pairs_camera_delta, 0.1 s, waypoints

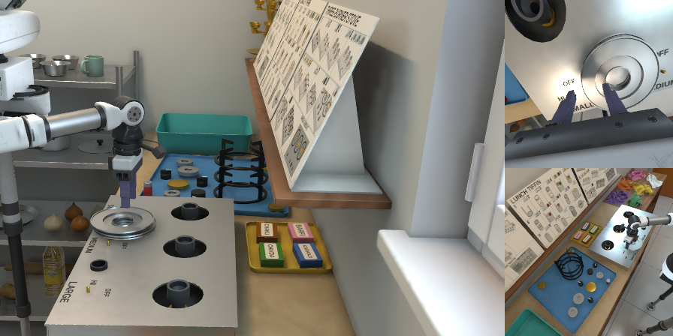R -309 76 1392, -5 95 32, -4 32 -95, 50. Base. Camera 667, 5 -94 -33

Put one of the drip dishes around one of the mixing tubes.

position x=-1 y=+21 z=+7 rotation rx=+0.6 ry=+0.2 rz=-0.1 grip=-8 | base forward=+0 left=+0 turn_left=+0.0
